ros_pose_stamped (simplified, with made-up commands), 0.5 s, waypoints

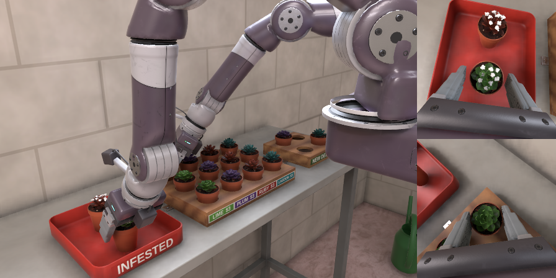R 592 162 914, 35 45 -82, 79 -61 1, 57. L 441 383 906, 59 -3 -81, -6 -100 0, 74. Camera -124 688 1297, 68 -66 -32, -70 -71 -2
right_pose: {position: {x: 0.5924, y: 0.1625, z: 0.9142}, orientation: {x: -0.856, y: -0.422, z: -0.271, w: 0.129}}
right_gripper: {position: 0.0571}
left_pose: {position: {x: 0.4412, y: 0.3827, z: 0.9059}, orientation: {x: 0.950, y: -0.028, z: 0.309, w: 0.008}}
left_gripper: {position: 0.0744}

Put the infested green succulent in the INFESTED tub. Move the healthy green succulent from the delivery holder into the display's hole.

right_pose: {position: {x: 0.5919, y: 0.1630, z: 0.9143}, orientation: {x: -0.855, y: -0.422, z: -0.271, w: 0.129}}
right_gripper: {position: 0.0741}
left_pose: {position: {x: 0.4411, y: 0.3827, z: 0.9061}, orientation: {x: 0.950, y: -0.028, z: 0.310, w: 0.008}}
